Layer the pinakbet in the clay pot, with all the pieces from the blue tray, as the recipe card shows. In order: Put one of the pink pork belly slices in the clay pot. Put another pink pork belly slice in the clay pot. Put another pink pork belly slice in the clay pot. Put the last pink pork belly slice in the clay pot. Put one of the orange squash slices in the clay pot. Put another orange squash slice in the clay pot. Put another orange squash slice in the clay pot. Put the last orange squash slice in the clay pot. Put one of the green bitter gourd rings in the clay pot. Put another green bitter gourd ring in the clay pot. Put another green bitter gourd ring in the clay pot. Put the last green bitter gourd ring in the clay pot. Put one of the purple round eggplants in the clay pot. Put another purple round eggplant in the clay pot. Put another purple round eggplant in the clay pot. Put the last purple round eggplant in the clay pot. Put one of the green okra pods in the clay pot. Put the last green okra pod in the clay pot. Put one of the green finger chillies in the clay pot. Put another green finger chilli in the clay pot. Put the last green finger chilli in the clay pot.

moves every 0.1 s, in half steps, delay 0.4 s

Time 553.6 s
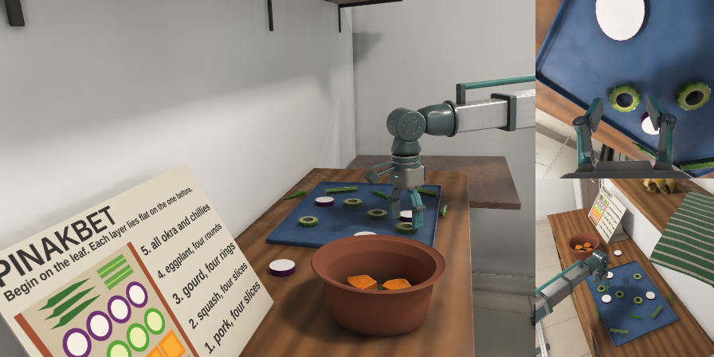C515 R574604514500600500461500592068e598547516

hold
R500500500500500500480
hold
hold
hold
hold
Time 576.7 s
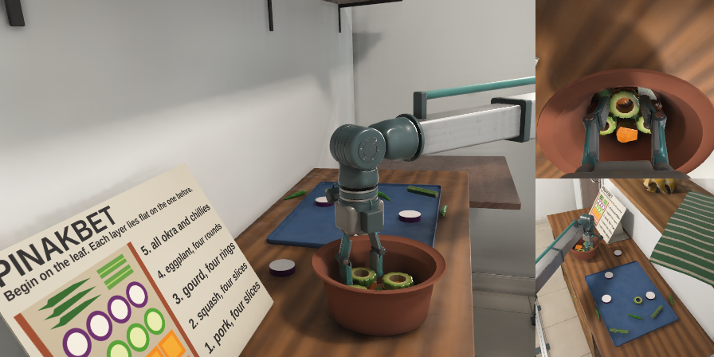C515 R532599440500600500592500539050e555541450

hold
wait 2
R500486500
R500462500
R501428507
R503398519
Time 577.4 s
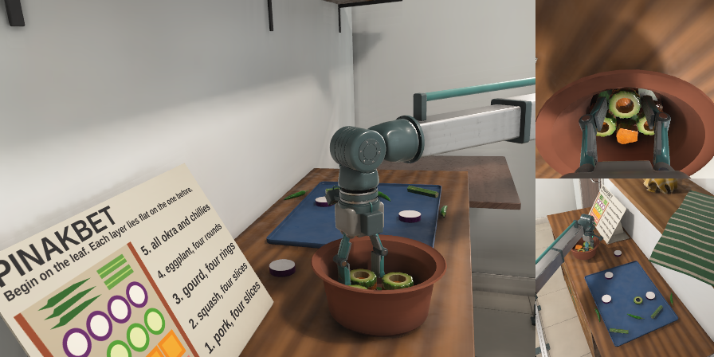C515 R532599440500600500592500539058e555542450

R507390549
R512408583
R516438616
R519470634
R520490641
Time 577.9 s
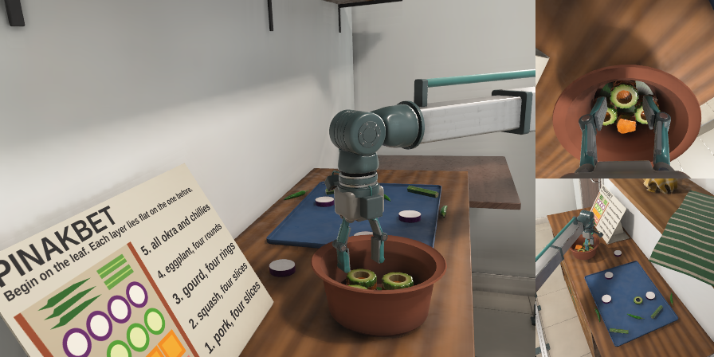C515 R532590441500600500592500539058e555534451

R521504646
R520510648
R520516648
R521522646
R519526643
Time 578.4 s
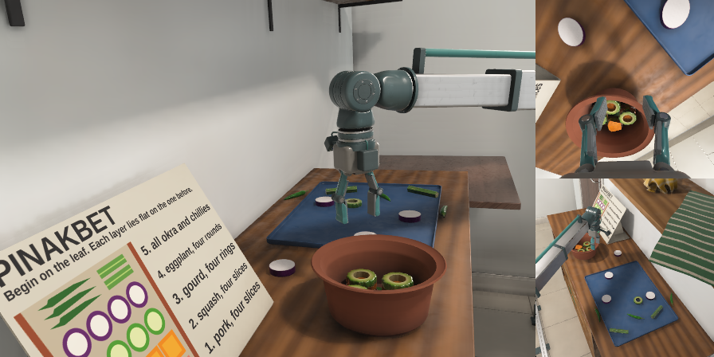C515 R536577463500600499592500539058e559523471

R519530643
R519530643
R521530646
R521530646
R521530646502500501500
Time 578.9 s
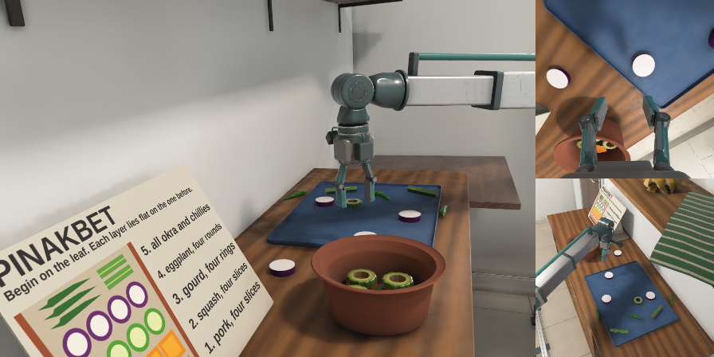C515 R540580493500600499592500539058e564526498

R521530644
R521530644
R519530643
R519530643
R519530643
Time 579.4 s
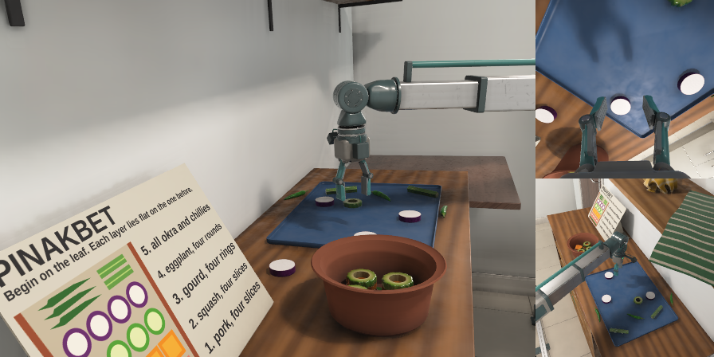C515 R544587522500600499592500539058e569531523

R520528632
R516524611
R511516576
R505510544
R503504519
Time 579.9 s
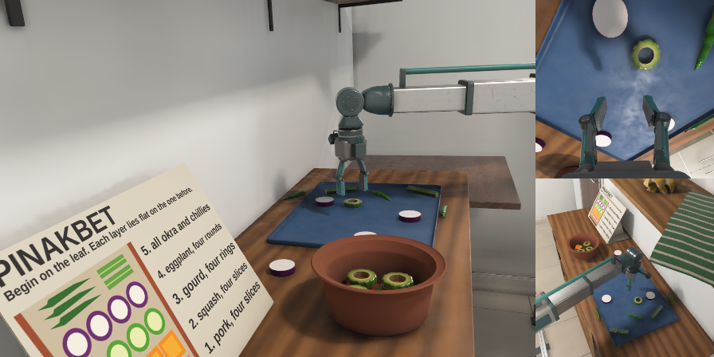C515 R548593552500600500592500539058e573537549

hold
hold
hold
R500516500500500500510
R499534502
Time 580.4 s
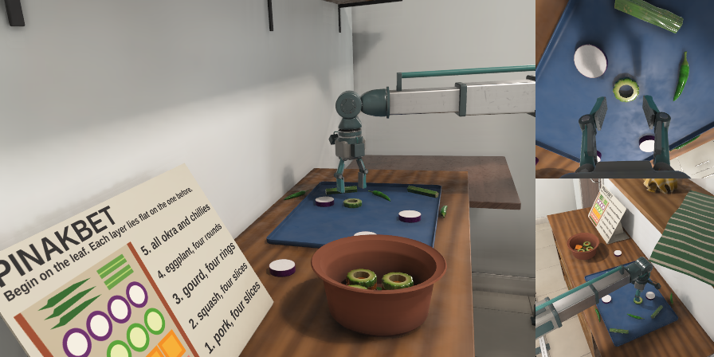C515 R551596567500600500592500539058e575540562

R499548502
R499554502
R502546501
R502536501
R500522500
R500510500
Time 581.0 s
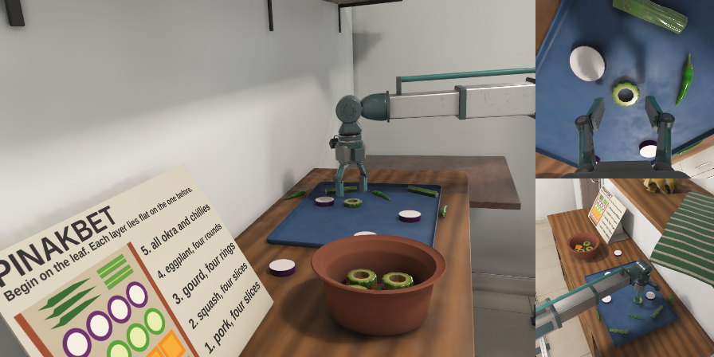C515 R551600567500600500592500539068e575543562

R500504500
hold
hold
hold
R500500500500500500480
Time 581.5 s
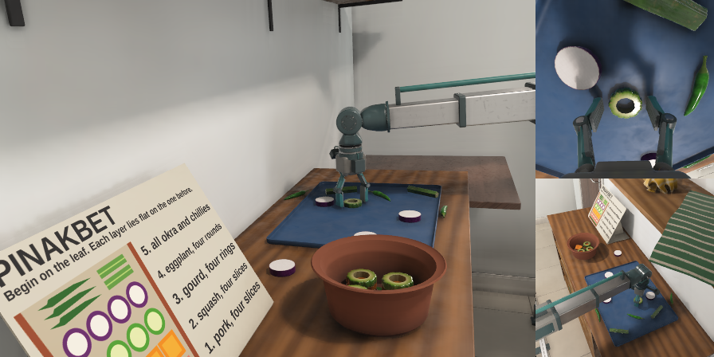C515 R551607567500600500592500539068e575549562

hold
hold
hold
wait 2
R500486500
R500464500
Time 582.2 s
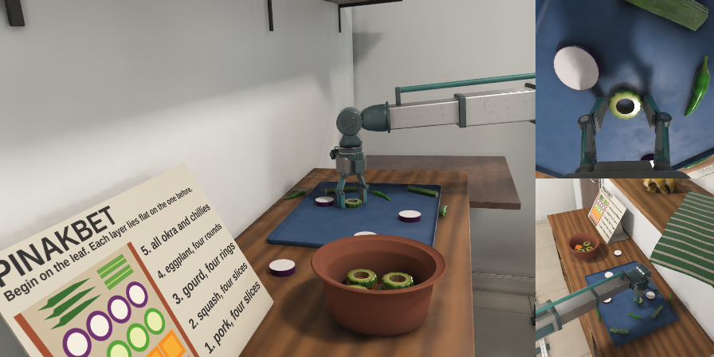C515 R551607567500600500592500539054e575550562

R499436487
R499414462
R497412431
R494428402
R492450381
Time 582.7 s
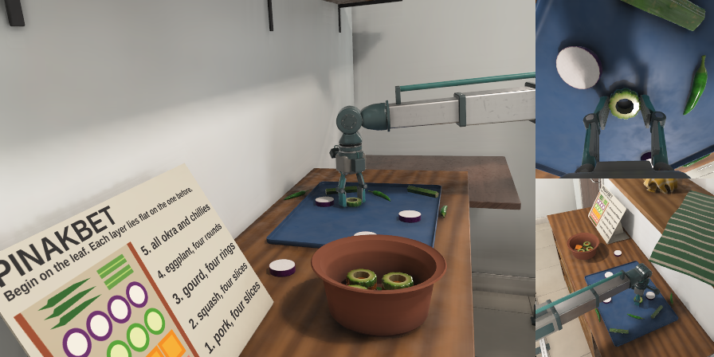C515 R551606567500600500592500539049e575548562

R491468368
R491476363
R493480362
R493480362
R493482362
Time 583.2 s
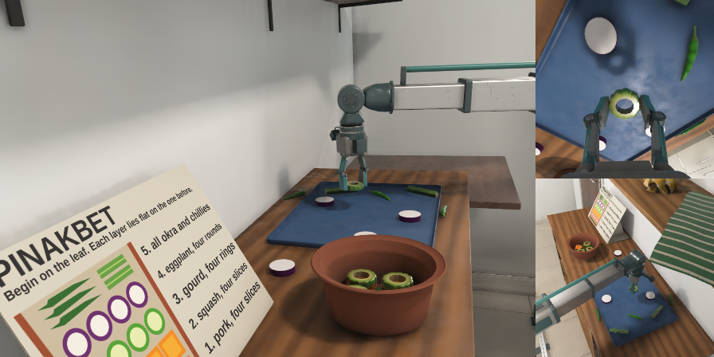C515 R550590554500600500592500539049e575535550

R492482362
R492482362
R492482362
R492482362
R492482362
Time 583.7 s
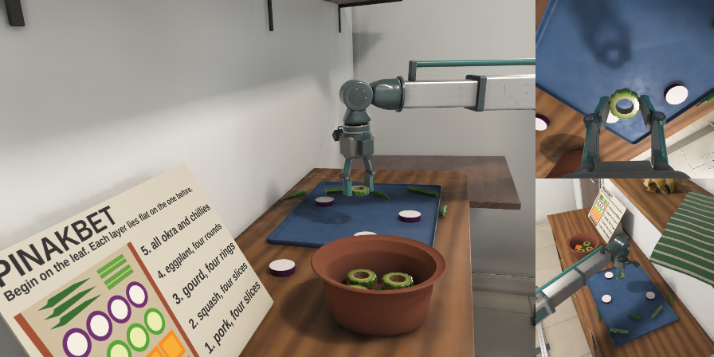C515 R548586526500600500592500539049e573531526

R492482362
R492482362
R492484362
R492488362
R493492362
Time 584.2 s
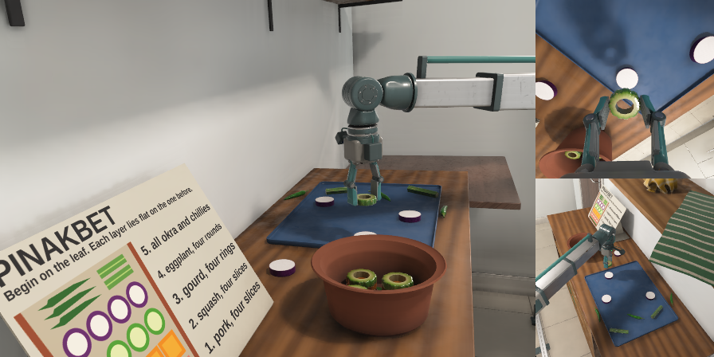C515 R546582497500600500592500539049e571528501

R494494361
R492498360
R492498360
R492500362
R492500362
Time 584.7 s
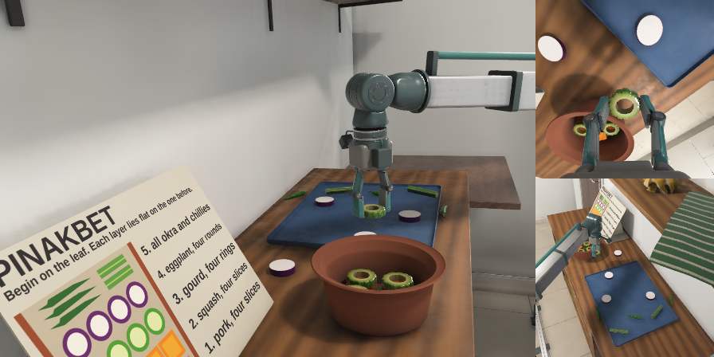C515 R544579469500600500592500539049e568525476

R492500362
R491500372
R493500393
R497500425
R498500458
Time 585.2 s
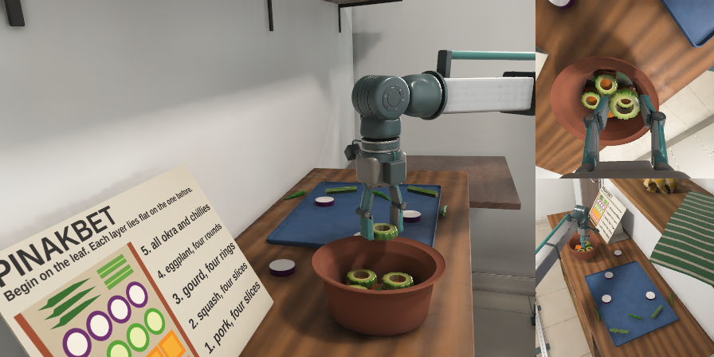C515 R542579441500600500592500539049e565524451

hold
hold
hold
hold
R499530502
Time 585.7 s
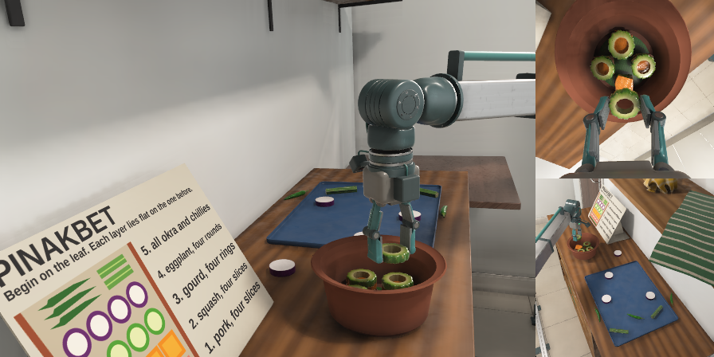C515 R541579421500600500592500539049e563524433

R499560502
R499588502
R499596502
R500586500
R500566500
R500540500
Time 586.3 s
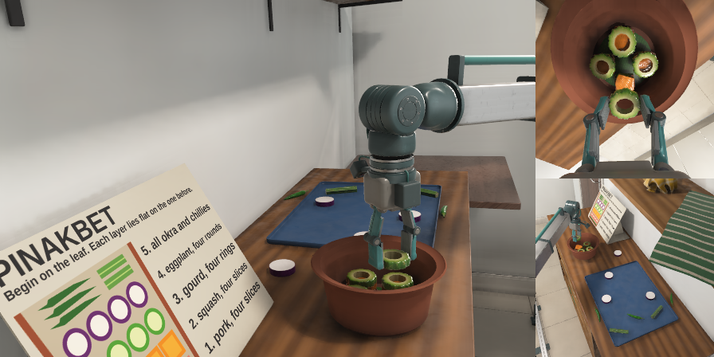C515 R541583420500600500592500539049e563528432

R500520500
hold
hold
hold
R500500500500500500508
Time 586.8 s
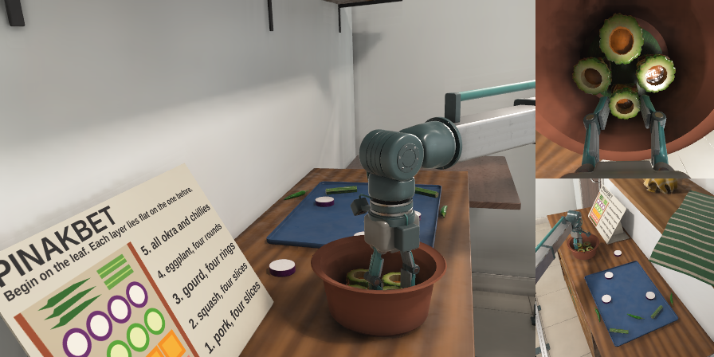C515 R541598420500600500592500539049e563542432

hold
hold
hold
R500488500
R500464500
R495434507
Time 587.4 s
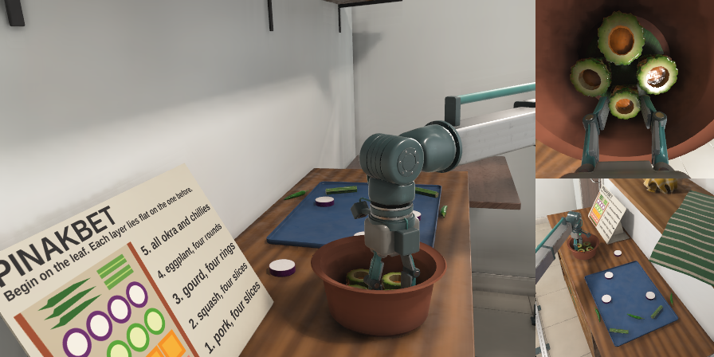C515 R541599420500600500592500539054e563542433

R486404518
R468400539
R449414563
R432444584
R420472601
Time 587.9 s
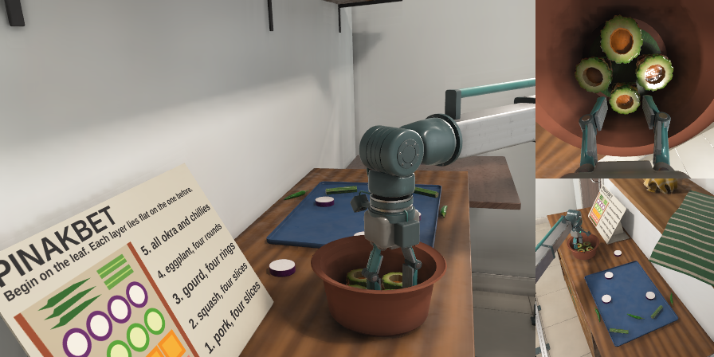C515 R541595421500600500592500539057e563538433

R414488605
R413496608
R413500608
R413504608
R413516607
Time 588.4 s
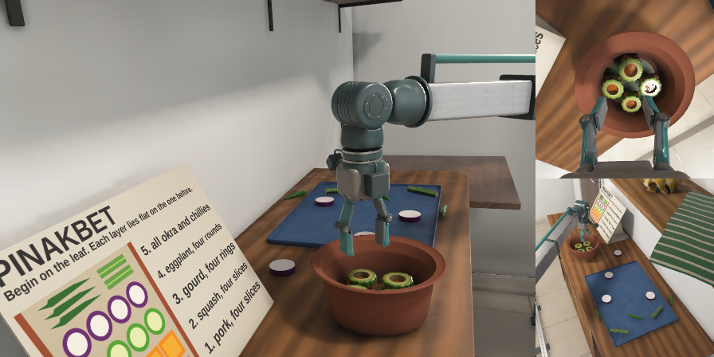C515 R531579433500600500592500539057e553525444

R417532604
R422554597
R428574587
R441582573
R455576555
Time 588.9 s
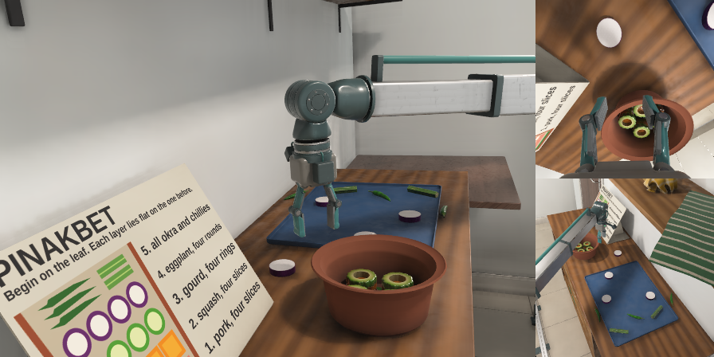C515 R513580455500600500592500539057e536525463

R472558536
R485532520
hold
hold
R500502500
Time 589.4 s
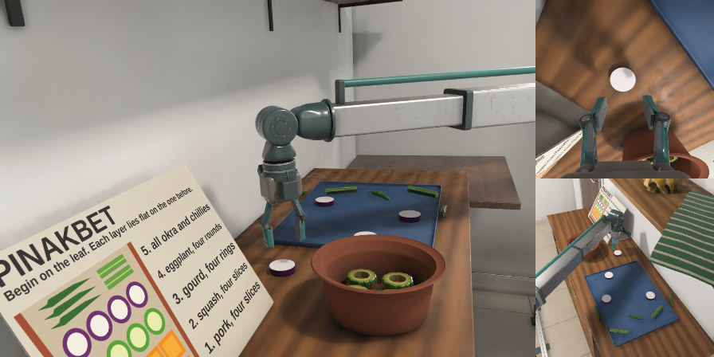C515 R499593472500600500592500539057e523537478

hold
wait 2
R500504500500500500513
R500510500
R499518502
R499526502
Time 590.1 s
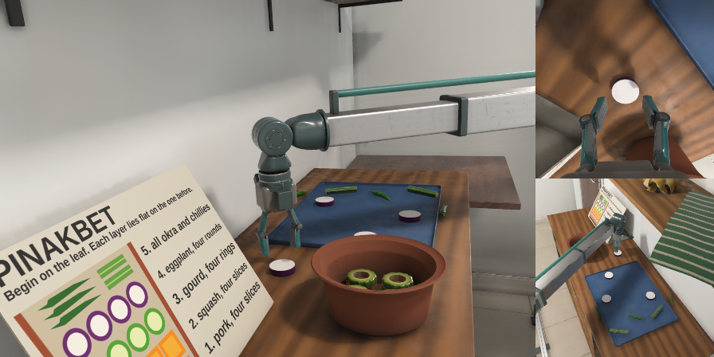C515 R497597475500600500592500539057e522541480

R499540502
R500550500
R500548500
R500538500
R500524500
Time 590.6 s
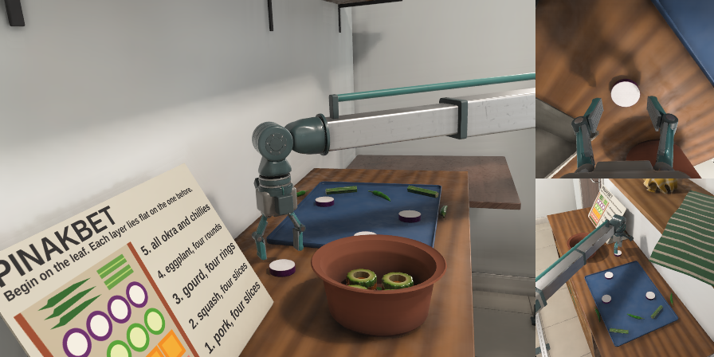C515 R497600475500600500592500539070e522543481

hold
hold
hold
hold
R500500500500500500480
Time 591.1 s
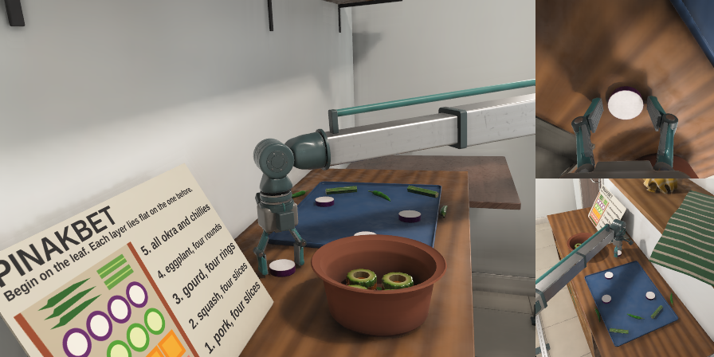C515 R497608475500600500592500539070e522550481

hold
hold
hold
hold
hold
R500488500
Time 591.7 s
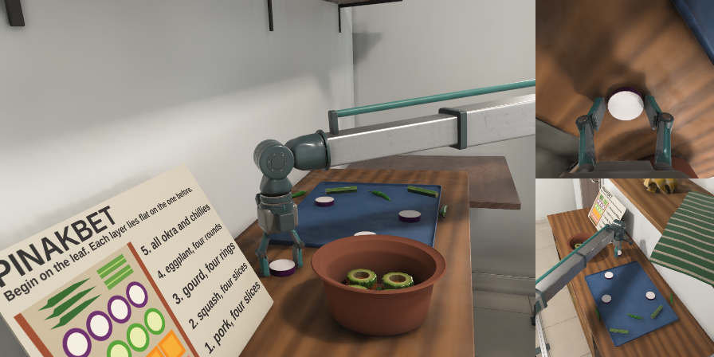C515 R497608475500600500592500539057e522551481

R501464498
R504432495
R514402488
R525388476
R543386460
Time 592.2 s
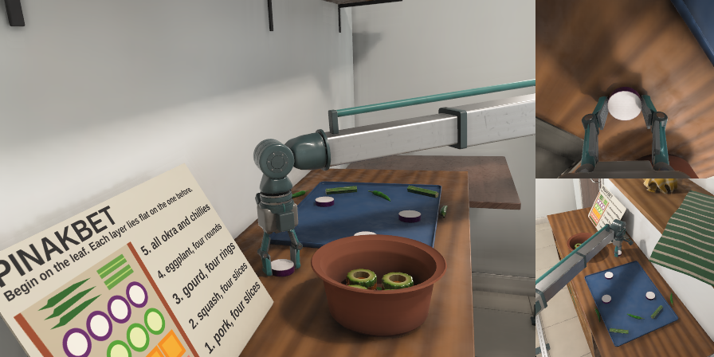C515 R497608475500600500592500539052e522551481

R562404442
R577424426
R588448416
R595468410
R597484404
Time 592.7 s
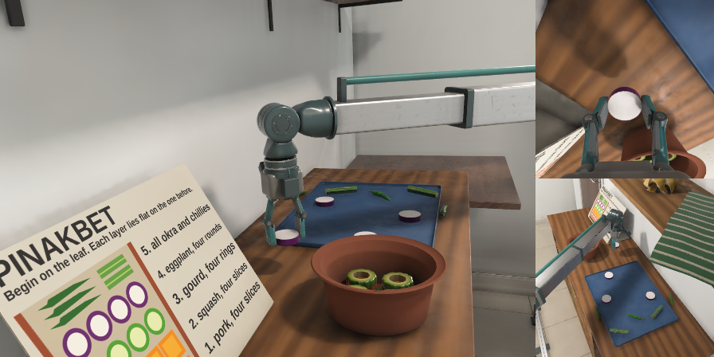C515 R502588471500600500592500539052e525534478

R599492405
R591498413
R576500428
R552500448
R530500471
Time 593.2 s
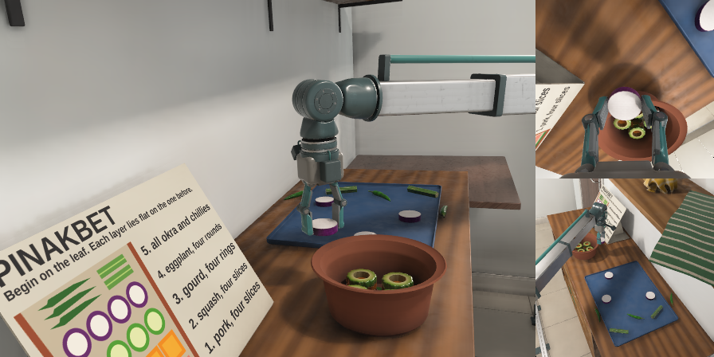C515 R520579453500600500592500539052e542525463

hold
hold
hold
hold
R500524500
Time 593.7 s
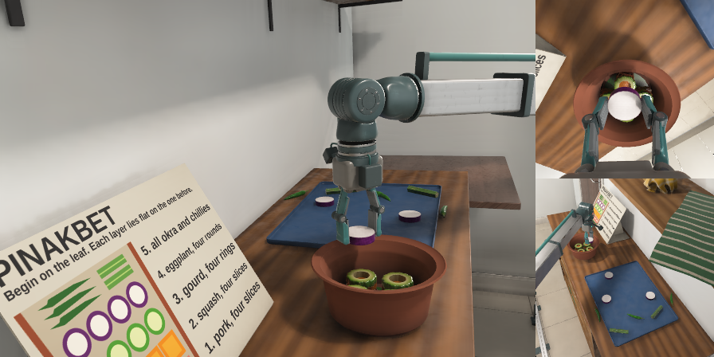C515 R532579441500600500592500539052e555524451

R500550500
R498574499
R498582499
R500572500
R500556500
R500534500
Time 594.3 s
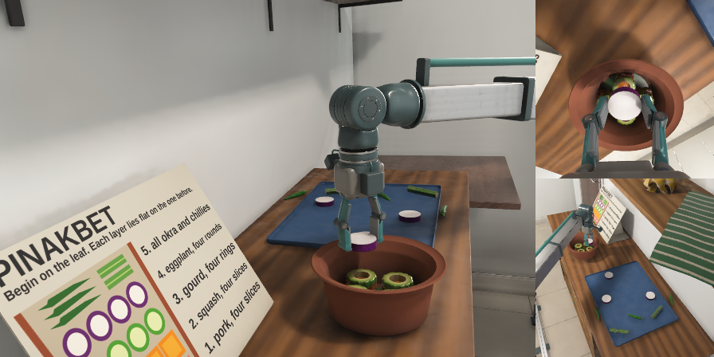C515 R533583441500600500592500539052e555527451

hold
R500506500
hold
hold
R500500500500498500507
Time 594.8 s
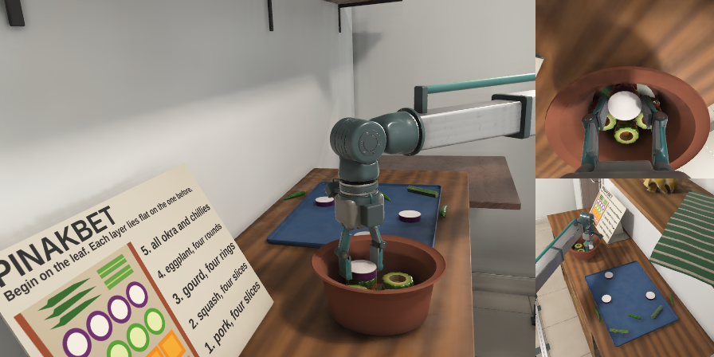C515 R532596441500600500592500539052e555539451

hold
hold
hold
R500496500
R500476500
R501448503
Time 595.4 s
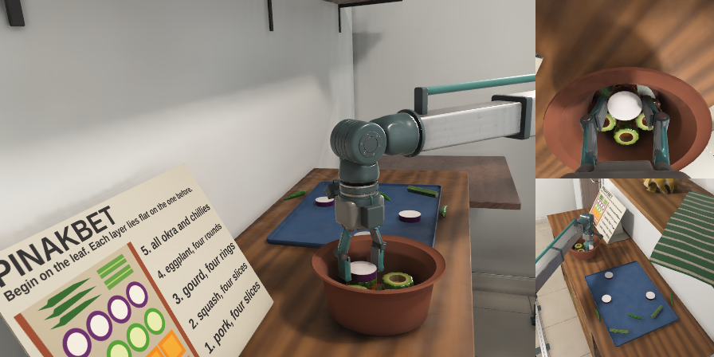C515 R532596441500600500592500539059e555540451

R505418519
R511400541
R518412575
R523436603
R527468625
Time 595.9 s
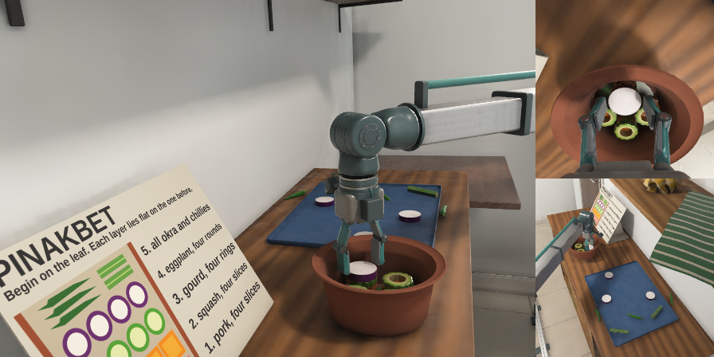C515 R532591441500600500592500539059e555537451

R530490634
R531510637
R532526635
R529542632
R528556627
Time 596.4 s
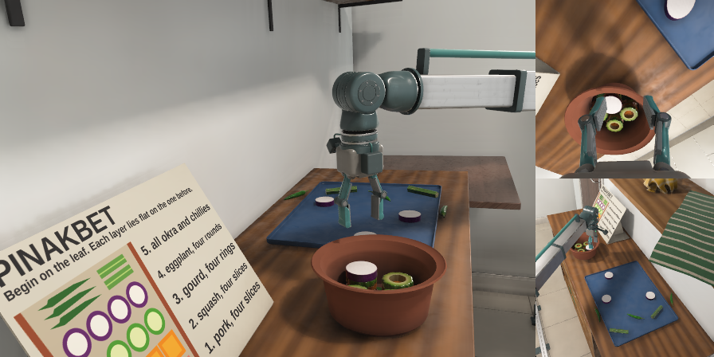C515 R537577459500600500592500539059e559523464

R526568622
R526574613
R522568596
R518554575
R511534546
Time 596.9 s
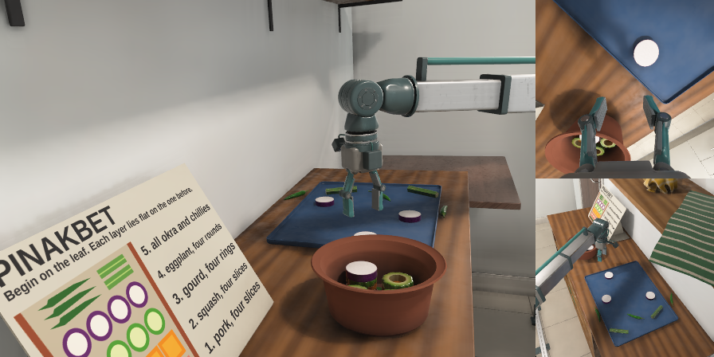C515 R543584485500600499592500539059e566528489

R506516522
hold
hold
hold
R499506502500502500511
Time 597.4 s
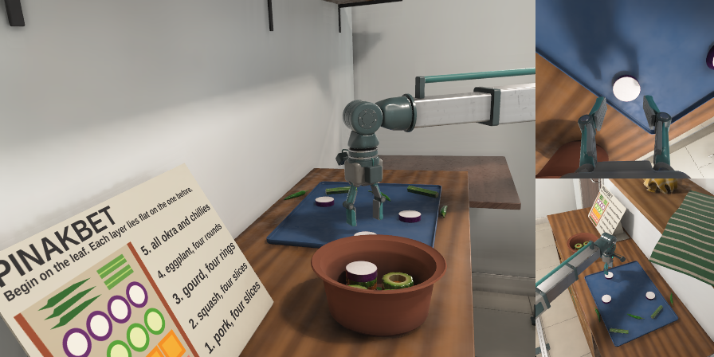C515 R547596502500600499592500540059e571539505

R501512503
R501520503
R501526503
R500538500
R500550500
R500548500
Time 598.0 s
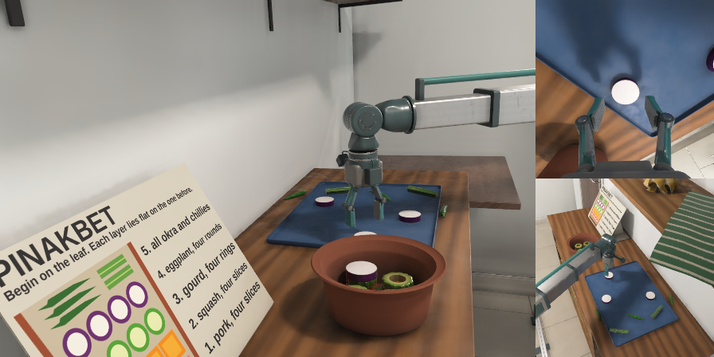C515 R547597503500600500592500539069e571540506

R500540500
hold
hold
hold
hold
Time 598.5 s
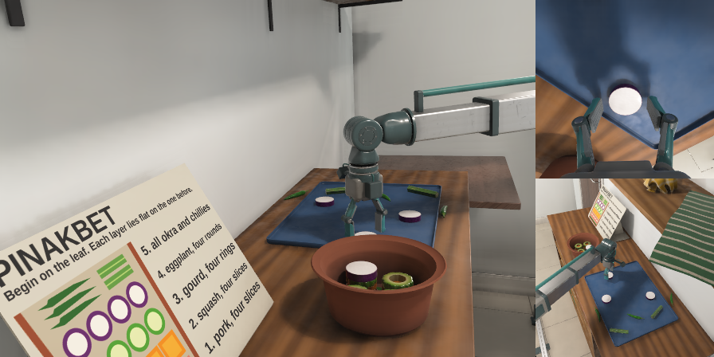C515 R547605503500600500592500539070e572547506

R500502500500500500480
hold
hold
hold
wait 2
R500494500
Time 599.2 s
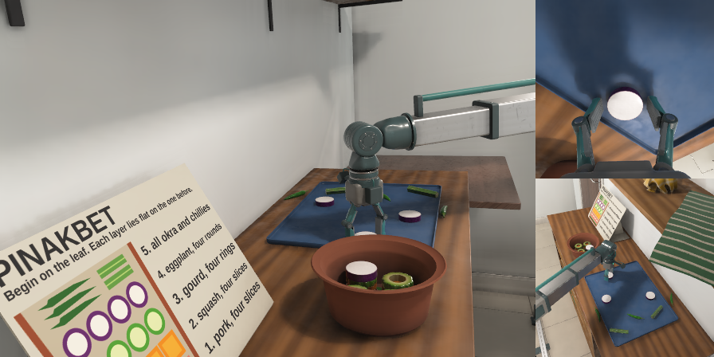C515 R547607503500600500592500539068e572550506

R500474500
R500446496
R499414476
R497396451
R495398420
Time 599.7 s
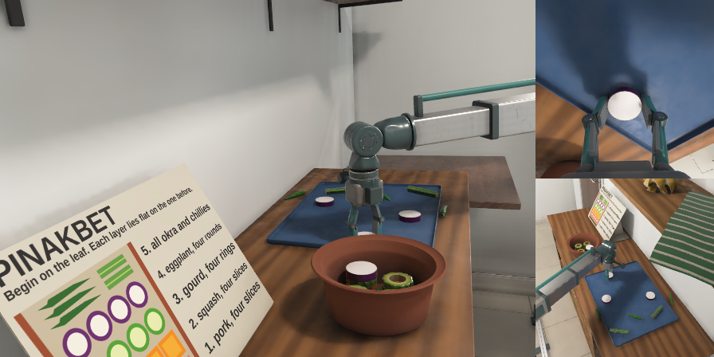C515 R547607503500600500592500539052e572550506

R493412395
R492430375
R491444363
R493458358
R492470355
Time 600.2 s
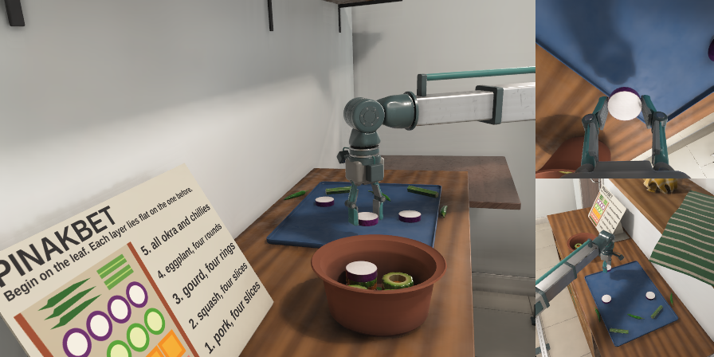C515 R546592496500600500592500539052e571536501

R491482353
R491490353
R492498351
R492500351
R492500351
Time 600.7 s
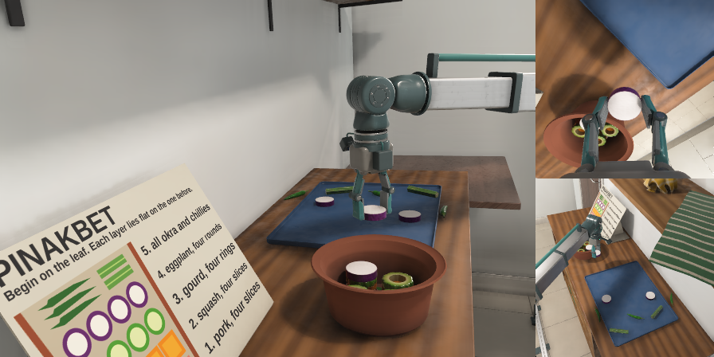C515 R545580470500600500592500539052e568526477

R490500355
R492500375
R494500402500500500500
R497500440
hold
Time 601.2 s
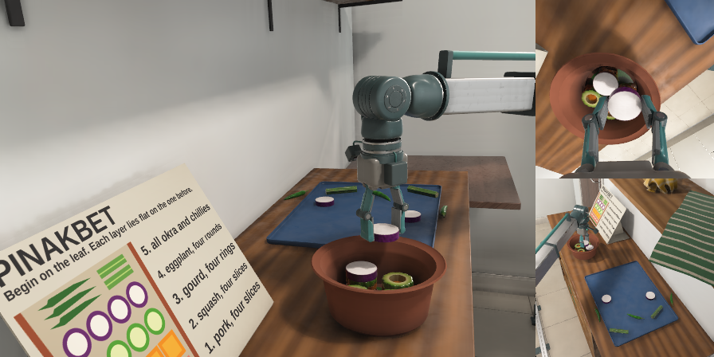C515 R543579439500600500592500539052e565525449

R500500489
hold
hold
hold
R500524500
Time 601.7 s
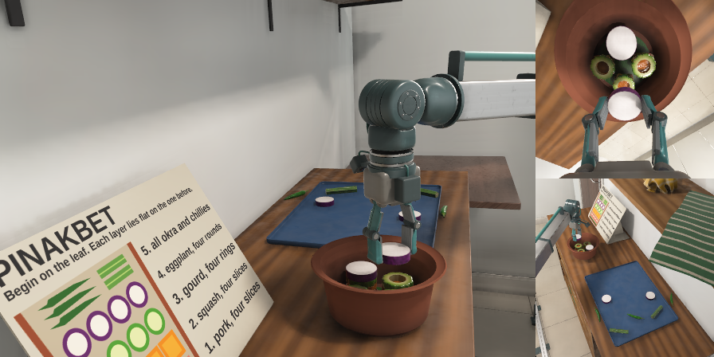C515 R541579421500600500592500539052e563525432

R500550500
R498572499
R498580499
R500572500
R500556500
